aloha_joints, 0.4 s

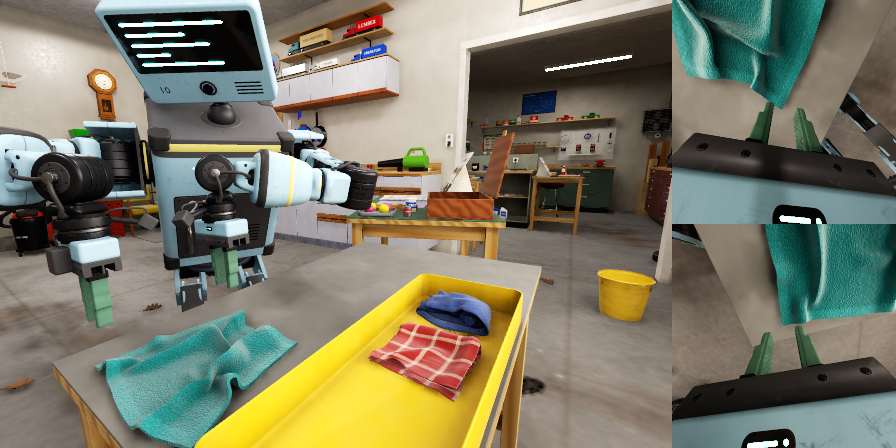R joints 131 57 -104 118 88 -79 -53, 465 -262 84, 4 1 -100, 91 40 4, 31. L joints 112 3 -83 102 77 -100 31, 406 -63 84, 5 1 -100, -91 -41 -5, 29. Torso joints 295. Base. Camera 1043 -161 302, -86 47 -18, 48 87 -2
[1.950, 0.051, -1.453, 1.775, 1.338, -1.737, 0.538, 0.27, 2.294, 0.997, -1.818, 2.067, 1.542, -1.387, -0.922, 0.28, 0.295, 0.000, 0.000, 0.000]

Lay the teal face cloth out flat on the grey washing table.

[1.950, 0.051, -1.453, 1.773, 1.339, -1.737, 0.537, 0.27, 2.294, 0.996, -1.818, 2.065, 1.544, -1.387, -0.927, 0.28, 0.295, 0.003, -0.001, 0.000]
